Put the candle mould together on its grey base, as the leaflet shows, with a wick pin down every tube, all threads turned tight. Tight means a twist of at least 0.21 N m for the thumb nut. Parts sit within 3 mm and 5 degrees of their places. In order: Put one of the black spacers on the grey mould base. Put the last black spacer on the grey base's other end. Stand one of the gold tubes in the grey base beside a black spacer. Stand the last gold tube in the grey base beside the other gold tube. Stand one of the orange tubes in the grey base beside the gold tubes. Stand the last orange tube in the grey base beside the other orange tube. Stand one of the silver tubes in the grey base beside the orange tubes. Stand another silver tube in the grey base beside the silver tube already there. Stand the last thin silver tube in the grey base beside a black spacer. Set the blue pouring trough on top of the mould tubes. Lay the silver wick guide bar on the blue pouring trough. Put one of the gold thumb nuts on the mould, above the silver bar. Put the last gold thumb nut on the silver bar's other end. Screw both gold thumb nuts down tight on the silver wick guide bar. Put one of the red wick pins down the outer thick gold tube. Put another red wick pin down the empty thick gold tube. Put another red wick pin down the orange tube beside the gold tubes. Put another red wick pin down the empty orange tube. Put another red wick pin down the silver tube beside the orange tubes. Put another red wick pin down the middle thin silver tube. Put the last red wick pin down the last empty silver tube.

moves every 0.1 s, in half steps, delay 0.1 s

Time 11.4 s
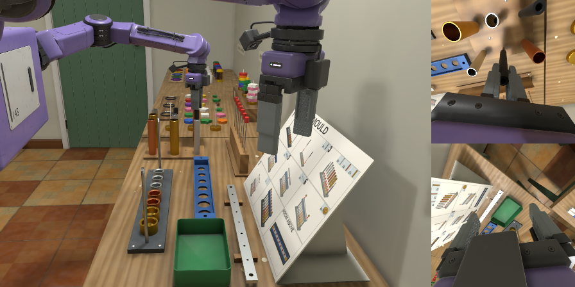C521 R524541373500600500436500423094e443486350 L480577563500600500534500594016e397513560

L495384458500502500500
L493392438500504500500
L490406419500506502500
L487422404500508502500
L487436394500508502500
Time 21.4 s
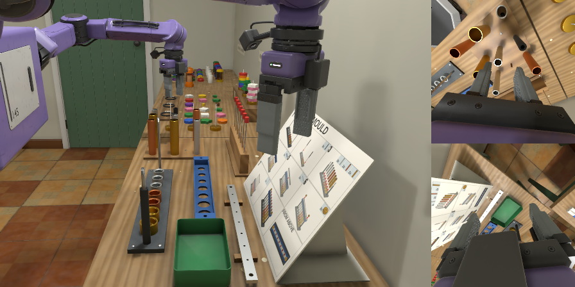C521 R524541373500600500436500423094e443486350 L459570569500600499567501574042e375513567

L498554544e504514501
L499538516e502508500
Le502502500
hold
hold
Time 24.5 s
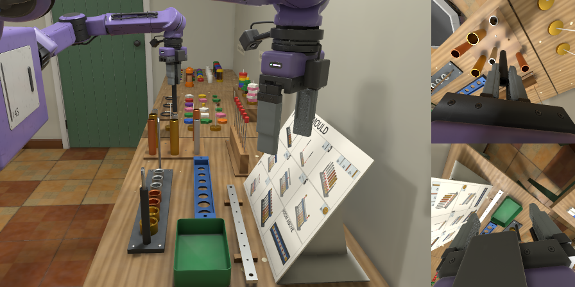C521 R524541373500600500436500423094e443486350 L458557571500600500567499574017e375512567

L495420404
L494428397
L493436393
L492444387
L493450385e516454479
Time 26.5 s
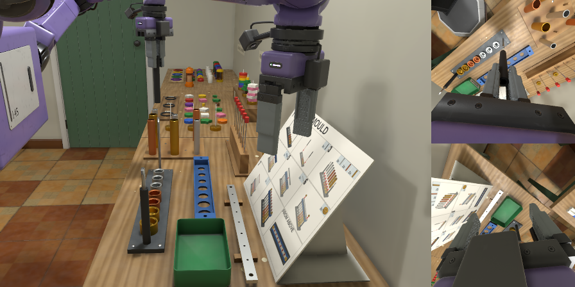C521 R524541373500600500436500423094e443486350 L454534504500600500567500574017e386485553

L500518500
L500536500
L498552500
L498556502
L500548502
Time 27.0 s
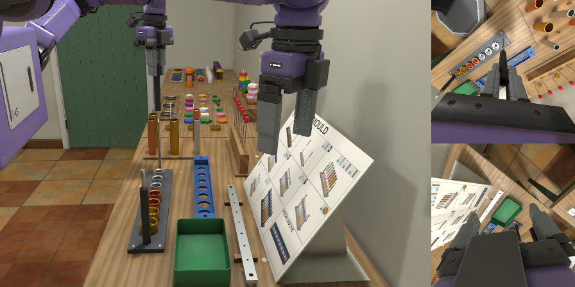C521 R524541373500600500436500423094e443486350 L454541504500600500567500574017e387487553

L500542500
L500546500e508524512
L500564500
L500586500
L500600500
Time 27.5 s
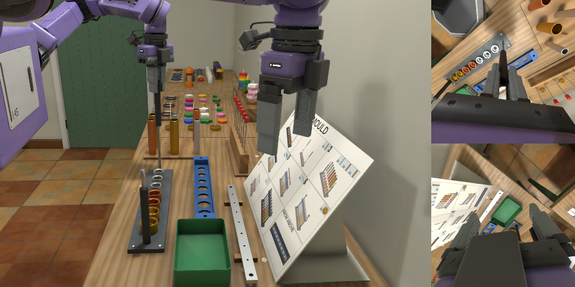C521 R524541373500600500436500423094e443486350 L454554504500600500567500574017e388492556

L500608500
L498610500e523542510
L498610500e525544509
L500600500e526538505
L500584498e522530502
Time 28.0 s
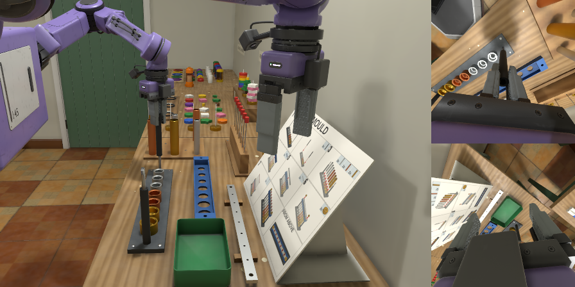C521 R524541373500600500436500423094e443486350 L454579504500600500567500574017e394501558

L500562498
L500542498
L500526498
hold
hold
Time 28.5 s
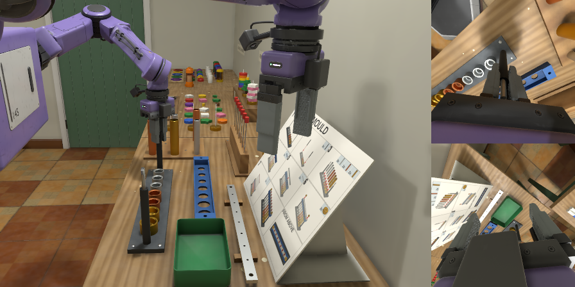C521 R524541373500600500436500423094e443486350 L454591504500600500567500574017e397506558

hold
L500498498500500500519
hold
hold
hold
L500498502
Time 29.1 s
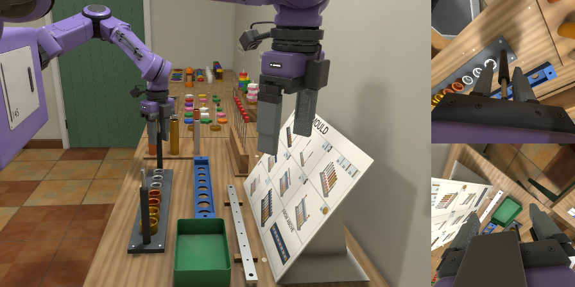C521 R524541373500600500436500423094e443486350 L454591504500600500567500574036e398506558

L500488502
L497474504
L494450513500502500500
L485434528500508500506
L475436558500516500500e425512533
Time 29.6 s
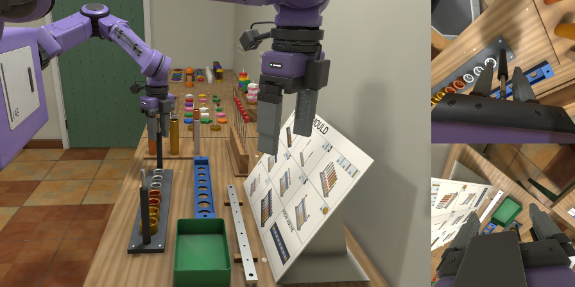C521 R524541373500600500436500423094e443486350 L454587505500600500567500574036e395504559

L470448588500522500505e409536540
L480466610500528502500e414550537
L498478620500530502506
L526490616502532502500
L545498610502532500503
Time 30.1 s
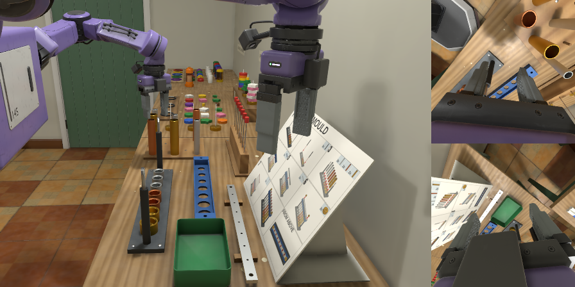C521 R523541373500600500436500423094e443486350 L450576524500600499579500561053e377511566

L556514592502528500500
L556528571502520500500
L539536544502512500500
L521534520
L505524505
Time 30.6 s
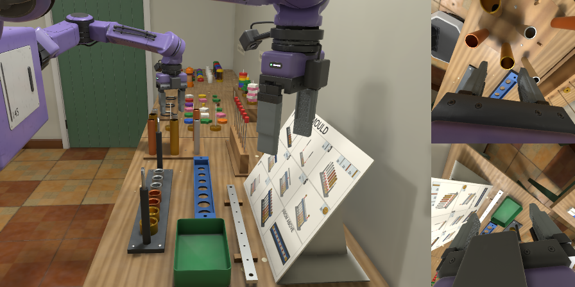C521 R524541373500600500436500423094e443486350 L461579544499600500589501545056e381512566

hold
hold
hold
hold
L502510502
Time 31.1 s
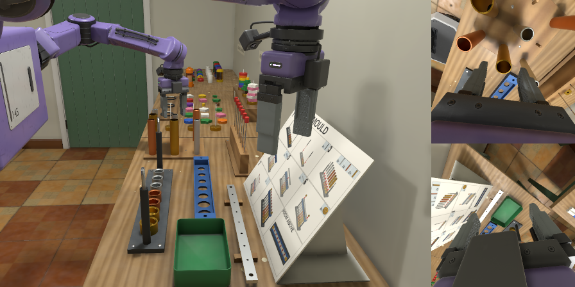C521 R524541373500600500436500423094e443486350 L461582544500600500590500544056e381512566

L500522502
L500540502
L500550500500500500486
L500548500
L500536500
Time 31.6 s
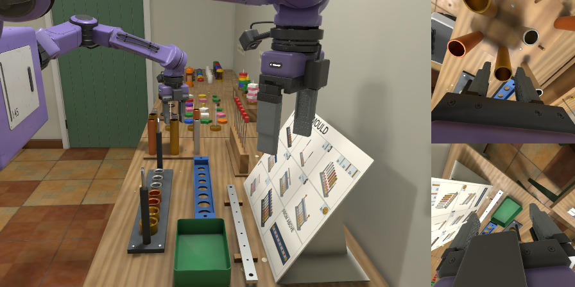C521 R524541373500600500436500423094e443486350 L461589545499600500590500544042e383514566

L500520500
hold
hold
hold
L500500500500500500478
hold
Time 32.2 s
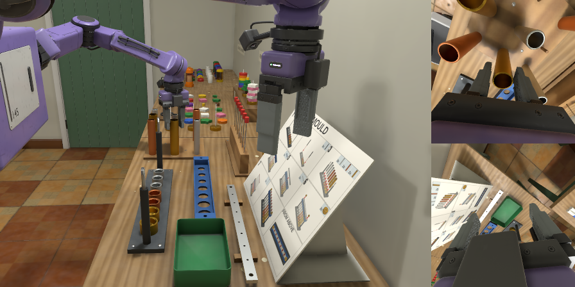C521 R524541373500600500436500423094e443486350 L461593545500600500590500544042e384514565

hold
hold
L500492500
L500480500
L500456498
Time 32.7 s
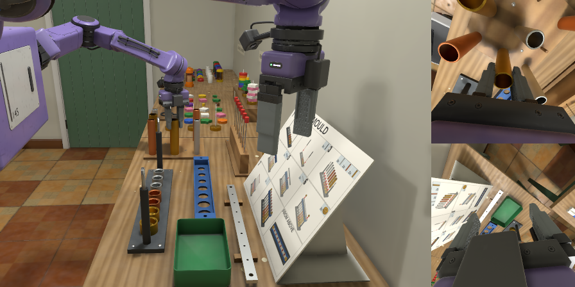C521 R524541373500600500436500423094e443486350 L461592545500600500590500544031e384514565

L500428498e486490501
L504414476
L515420440
L523440405
L527460385
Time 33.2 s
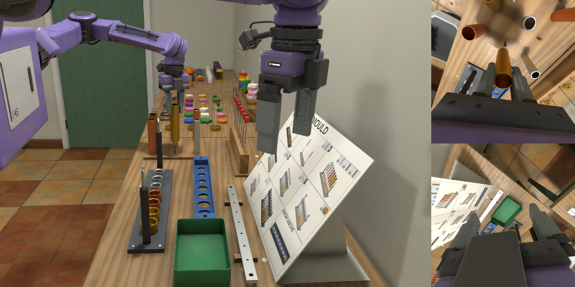C521 R523541373500600500436500423094e443486350 L463577538500600500590500544031e383510565

L524476378e561462466
L521484376
L517490375
L515492373
L511494372e565472445
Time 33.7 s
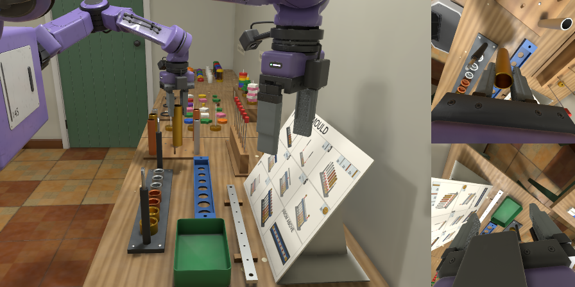C521 R524541373500600500436500423094e443486350 L468572510499600501590500544031e398500556

L508494369e564476440
L503494370e561478436
L501494372e558476429
L497494371e554478425
L495494373e549480420
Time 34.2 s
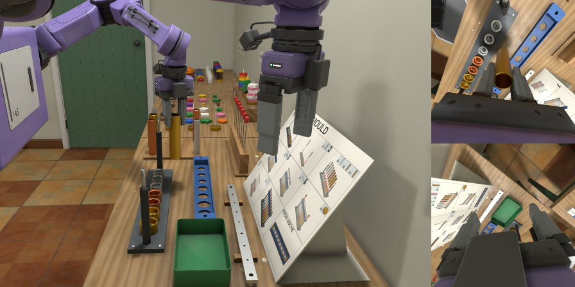C521 R524541373500600500436500423094e443486350 L469570480499600501590500544031e413494541

L491494372e546482417
L487496372e540486414
L483498371e537488411
L479502372e533494408
L476506376e529498408
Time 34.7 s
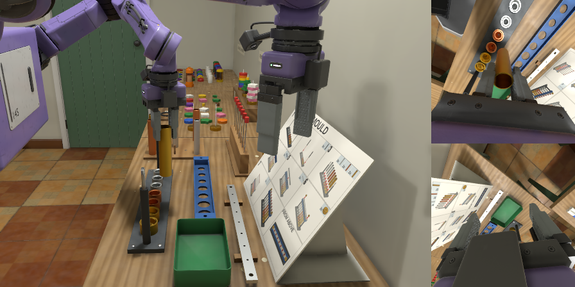C521 R524541373500600500436500423094e443486350 L466570451499600501590500544031e423489520

L472516377e525504405
L473532391e522514413
L479554415e521524429
L487562447e519530451
L494554477
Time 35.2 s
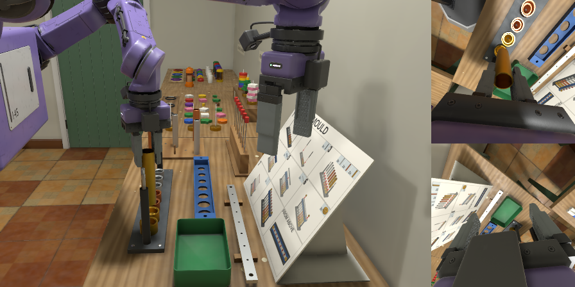C521 R524541373500600500436500423094e443486350 L460577426499600501590500544031e429491499

L501536494
hold
hold
hold
L500500500
